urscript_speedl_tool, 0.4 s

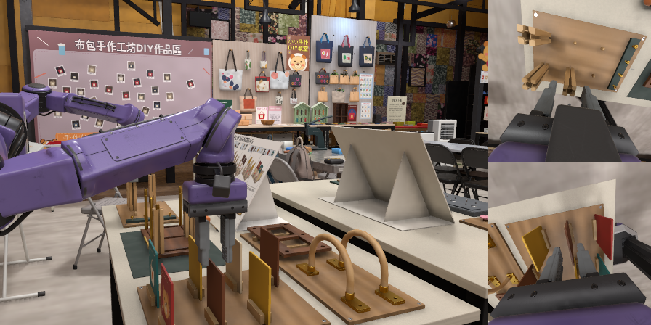R -46 241 640, 0 100 0, -93 0 -36, 30. L -386 245 1392, 1 100 0, 37 0 -93, 50. Base. Camera 363, 0 14 99, 100 0 0

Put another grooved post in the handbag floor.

speedl(in_tool([0.000, 0.000, 0.000, 0.00, 0.00, 0.00]), a=5) # right
rq_move(174) # right
speedl(in_tool([-0.003, -0.001, 0.080, 0.01, -0.02, 0.00]), a=5) # left
rq_move(120) # left
set_base([0.000, 0.000, 0.000])
